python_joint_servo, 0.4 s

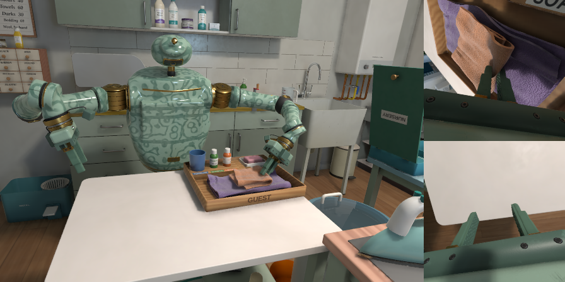R joints 97 65 -67 96 -118 122 -100, 515 -340 165, -1 30 -95, 100 2 0, 60. L joints 81 76 -77 106 133 -65 40, 504 289 52, 18 -63 -76, -1 77 -64, 11. Torso joints 210. Base. Camera 1315 -214 495, -89 31 -32, 32 95 4
right.servo_j([1.695, 1.140, -1.161, 1.674, -2.058, 2.127, -1.740])
right.gripper.move(0.060)
left.servo_j([1.415, 1.323, -1.344, 1.850, 2.323, -1.141, 0.690])
left.gripper.move(0.011)
torso.move(0.210)
base.move(0.000, 0.000, 0.000)

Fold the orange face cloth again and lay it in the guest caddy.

left.servo_j([1.410, 1.325, -1.342, 1.837, 2.340, -1.150, 0.670])
left.gripper.move(0.006)
